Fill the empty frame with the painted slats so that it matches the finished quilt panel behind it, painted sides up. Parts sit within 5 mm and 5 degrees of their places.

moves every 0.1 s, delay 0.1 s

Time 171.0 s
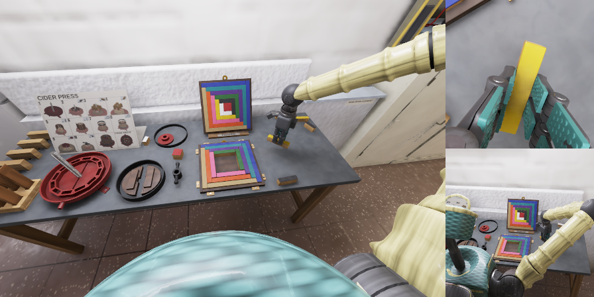C547 R566635391502600500564499577021e630504321

R448499482500517501500e461481516
R449500482500516500500e458482516
R448500482499516500500e456483516
R448499483499517501500e454484514
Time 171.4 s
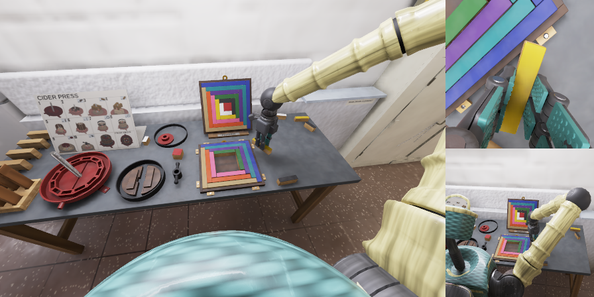C547 R543635383502600499581499559021e611496329

R448499483500517501500e453484512
R448499483500516500500e451486511
R448500482500516500500e450487509
R448501482500517501500
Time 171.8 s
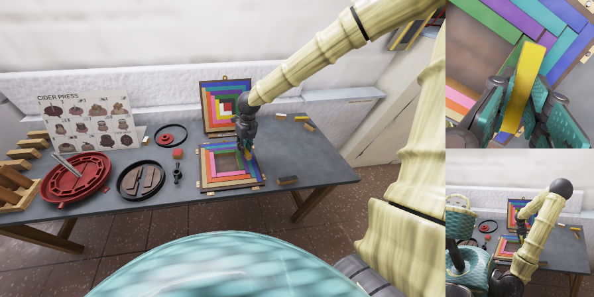C547 R521635375502600498593499537021e588489333

R450502483499517501500
R452504484499515501500
R465509489500511501500e461499506
R479511493500507501500e475503506
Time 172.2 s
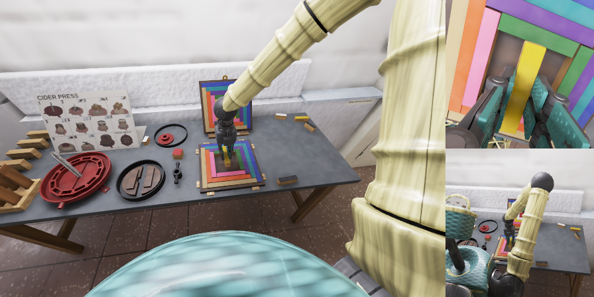C547 R501637369501600498599499515021e567486336

R491508497e489504504
Re498502502
hold
hold
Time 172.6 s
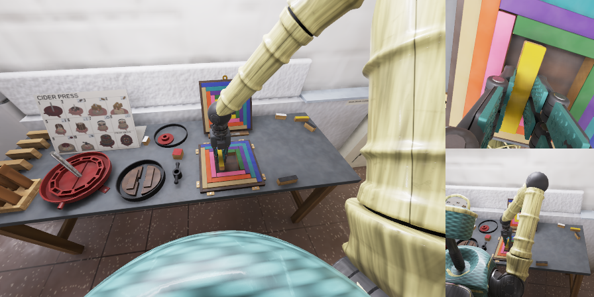C547 R499639368500600497599500513021e564487337

hold
hold
R501499500
hold
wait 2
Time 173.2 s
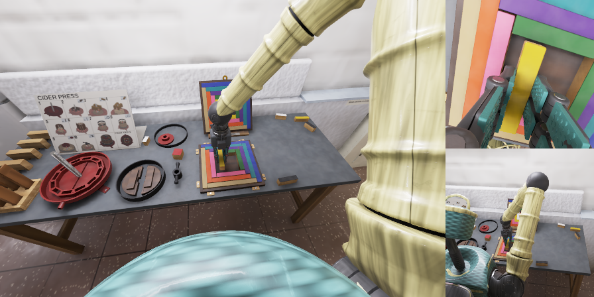C547 R499639368500600497599500513021e564487337

R500505500
R499510500501500499500
R499509501
R499504501
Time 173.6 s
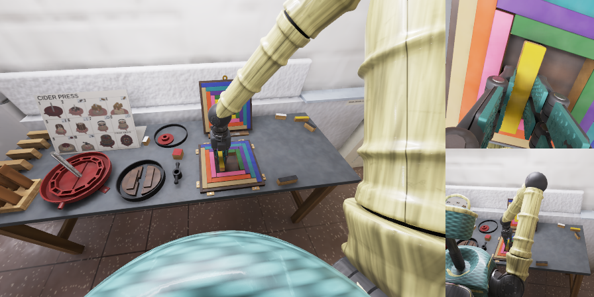C547 R499642368501600498599499513021e561487337

R500503500501501501500
R500505500502501501500
R500508499502500500500
R500511499502499500500
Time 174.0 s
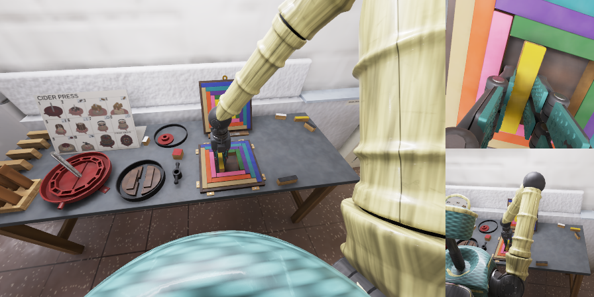C547 R499645368500600500599500512021e558487338

R500511499e492504504
R500509500e495505504
R500505500e496503502
R499502500500500500510e498501501
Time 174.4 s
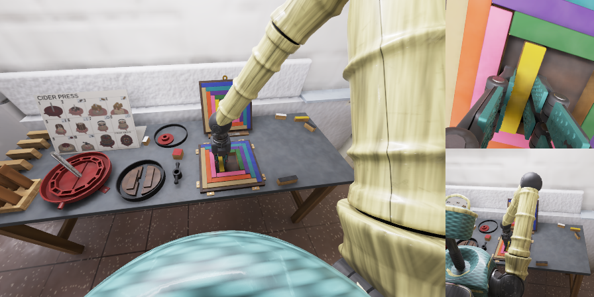C547 R499649368500600501599500513021e555489339

R500501500500501500505e498500500
Re499500500
hold
R500499499500500501500
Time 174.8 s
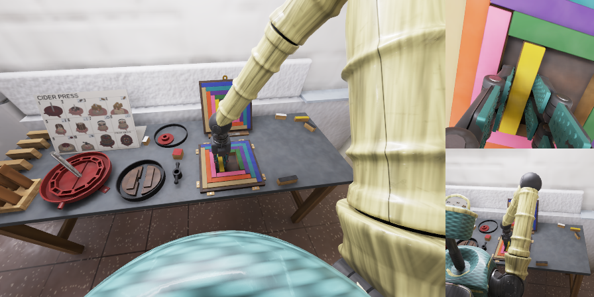C547 R499649368500600501599500512026e555489339

R501496500499500508500
R501493500498499515500
R496495499498500518500e565520509
R489500498498500517500
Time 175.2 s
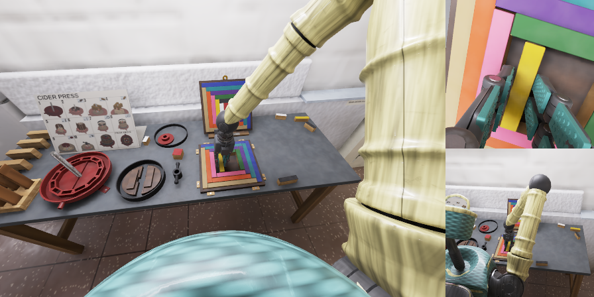C547 R499647368485599499598515512026e567491340

R488501499499500511500
R492500499
hold
hold
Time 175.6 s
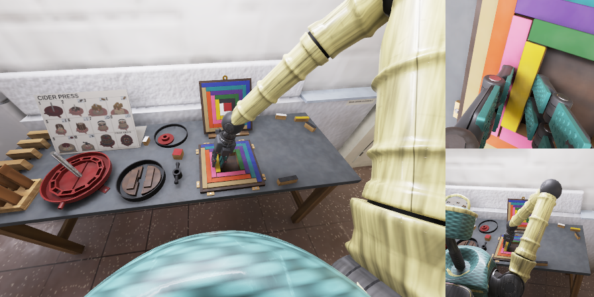C547 R495647367473596498595527512026e580498343

R500500500
hold
R499500500500500500504
R500498500
R502495501
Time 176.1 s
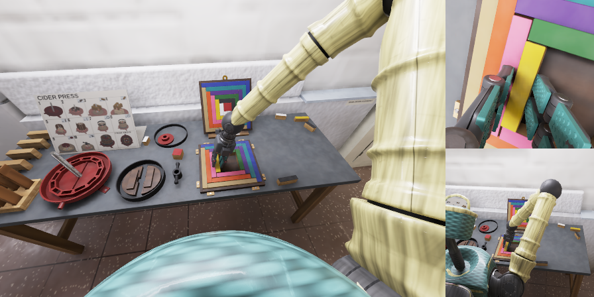C547 R495647367473596498595527512030e581498343

R502486501
R504477503500499500500
R516474512500495499500
R530476522500491498500e553513490
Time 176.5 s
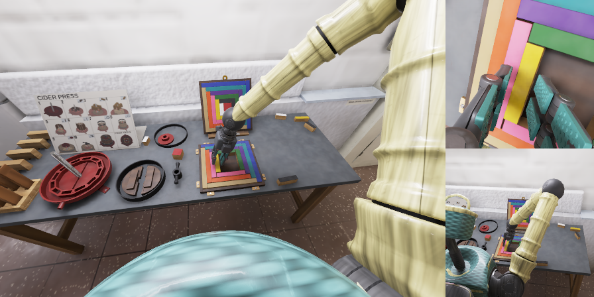C547 R497640369473596498595527514030e590496339

R540484528500489498500e555521492
R543492530500487498500e548523495
R543496530501486497500e539522496
R543499531501486497500e533521496
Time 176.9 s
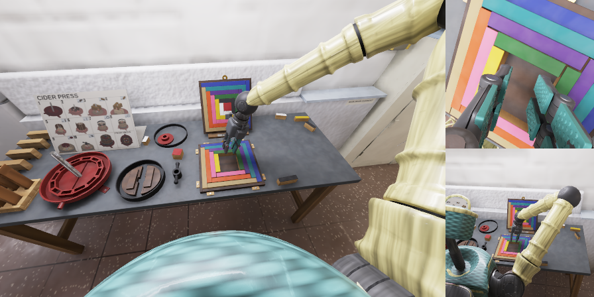C547 R514634381476597494592524530030e611506336

R544501531501486497500e528521497
R544501531501486497500e525519497
R543500530501486497500e521517497
R543500530502486497500e518516497
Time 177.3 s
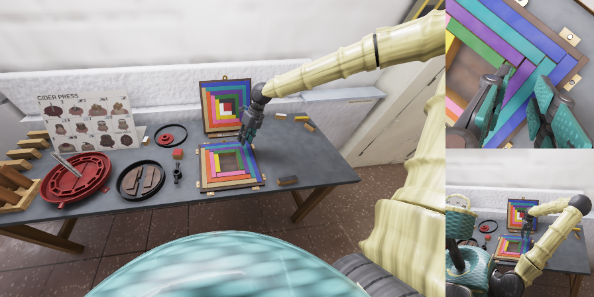C547 R533634394482598491584521549030e623515334

R543500531502486497500e515514497
R543501531502487497500e513514498
R543501531502487497500e511513499
R543500531502486497500e510513500
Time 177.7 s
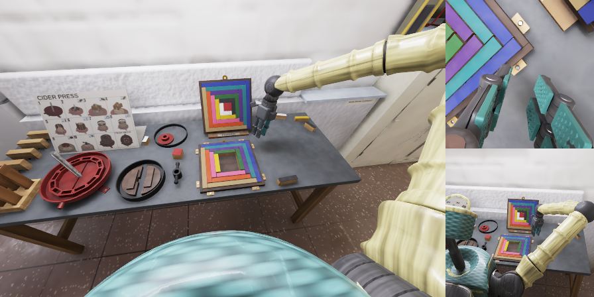C547 R553633407487599490573517566030e630521333

R542499531503486497500e509512500
R543501531503486497500e507512501
R543501531503486498500e506513502
R543500531502486498500e505512502
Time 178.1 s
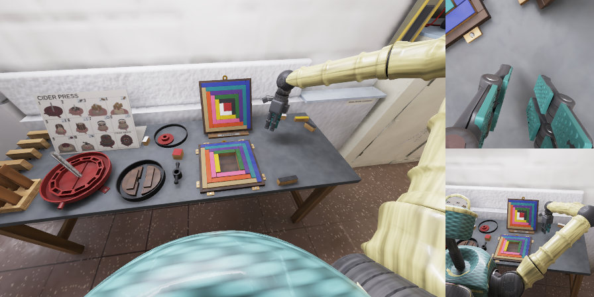C547 R572633421492599491558512580030e634527333

R543500531503486498500e503511503
R542500531503486498500e502512504
R542500530503486498500e502514505
R542499531503486498500e501515506
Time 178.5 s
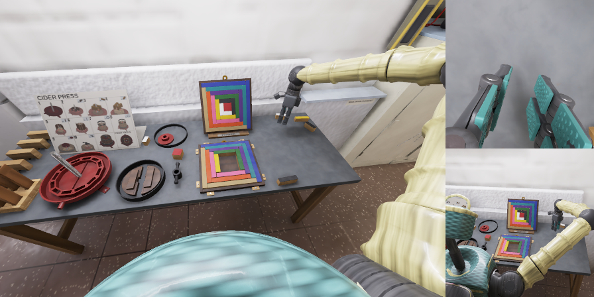C547 R591633434496600492540509591030e635533335

R542500531503487498500
R542500531504487498500
R542501531504486499500
R542503531503486499500
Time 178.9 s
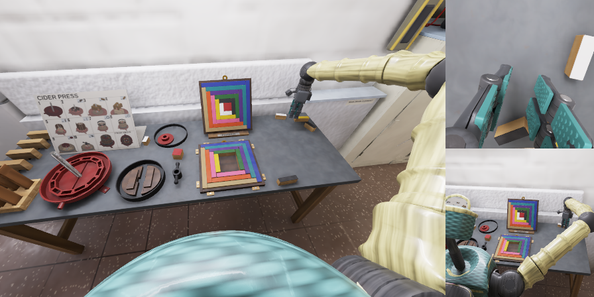C547 R610633447499600496521504598030e634540339

R541507531503486499500e493523513
R537512528503487499500e492525513
R525517518503491499500e494520510
R510518509502494499500e497515506
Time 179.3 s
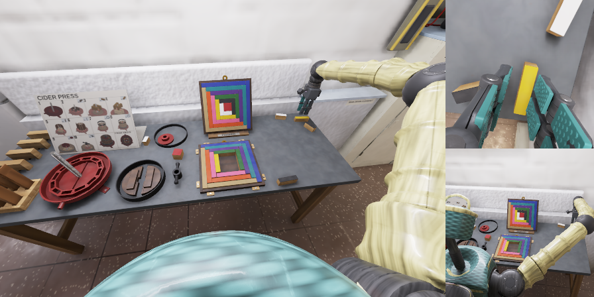C547 R627637459499600499501501600030e631550344

R502511503e499508503
hold
hold
hold
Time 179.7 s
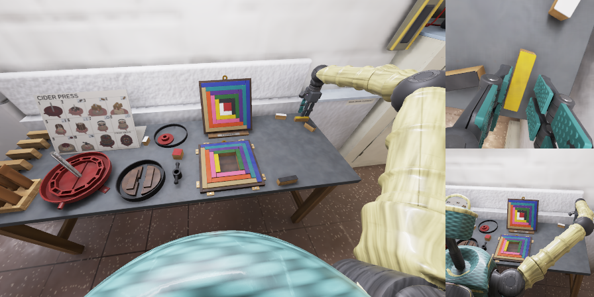C547 R629642461500600500497500600030e631552345

hold
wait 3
R498499500
hold
R499499499
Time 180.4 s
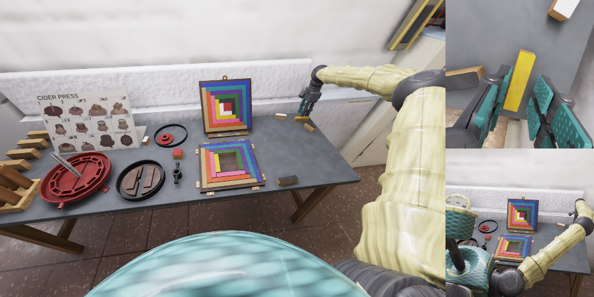C547 R628642461500600500498500600030e631552345

hold
R501500499
R502502499501500500500
R503507498
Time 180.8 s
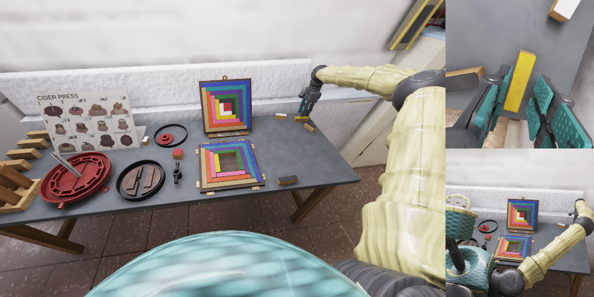C547 R629642461500600500498500600030e632552344

R502513498
R500517500
R499516500
R499510499
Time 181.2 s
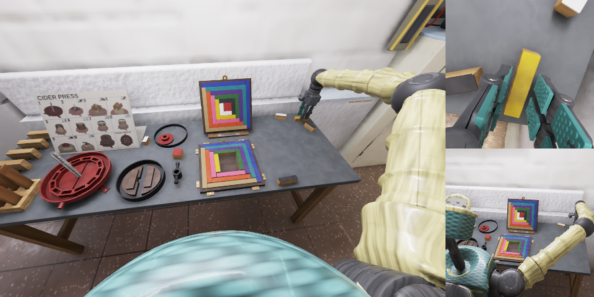C547 R629648460500600501498499600030e631555345

R499503499
hold
R499499500500500500497
hold
hold
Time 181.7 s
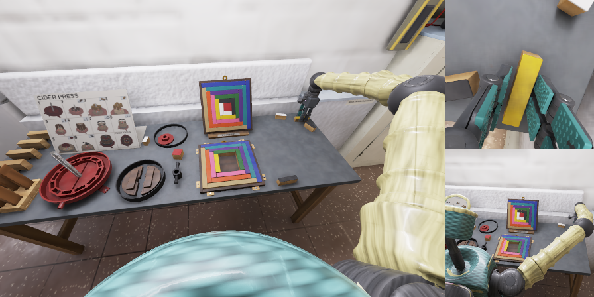C547 R629650460500600501498499600030e631555345

R500499500500500500486
hold
hold
hold
R499497499
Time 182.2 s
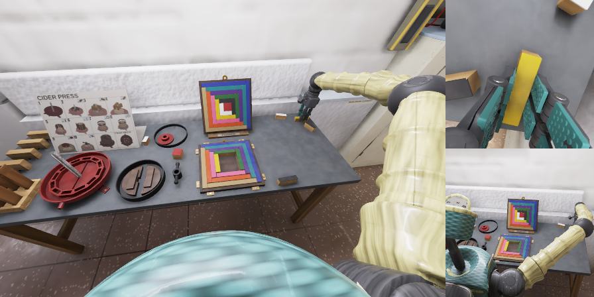C547 R630650460500600501498499600021e631555346

R497486498
R494473495500500499492
R484465487
R472467477500499499500e514472481
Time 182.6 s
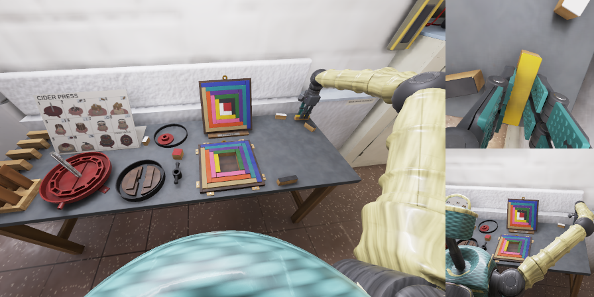C547 R628643459501600501498499600021e633548342

R463476470e516475479
R460486467499499499500e513478481
R458493466e509481485
R456497465499499500500e507484487
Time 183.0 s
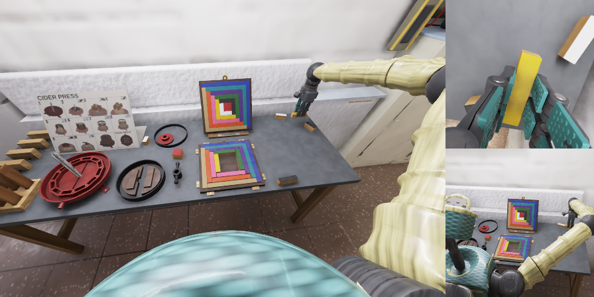C547 R612634446502600502496498600021e639538334

R457499465499499500500e505486489
R457500465499499499500e503487491
R457500465
R456500465500499500500
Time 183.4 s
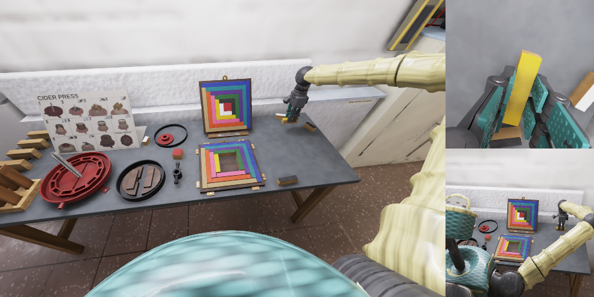C547 R593634431504600501495499600021e641532330

R457499465500498500500
R457499465e495490499
R457500466499499499500e493491501
R457501465e490489503
